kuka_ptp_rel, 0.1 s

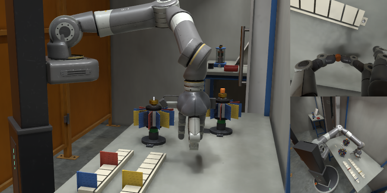R joints 22 78 -70 96 56 82 163, 283 -533 921, 0 0 -100, 52 86 0, 12, tips 0 -20 157, 30 108 169, 0 15 159, -30 108 170. Torso joints 871. Base. Camera -359 -1433 1296, 46 87 -20, 88 -47 0

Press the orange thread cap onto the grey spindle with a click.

PTP_REL {A1 -1.34, A2 -2.34, A3 -1.27, A4 1.43, A5 -2.50, A6 0.81, A7 -1.04}
GRIP(0.0)
SET_index({index_x 0.0, index_y -2.6, index_z 1.6})
SET_ring({ring_x 0.0, ring_y -1.4, ring_z 0.6})
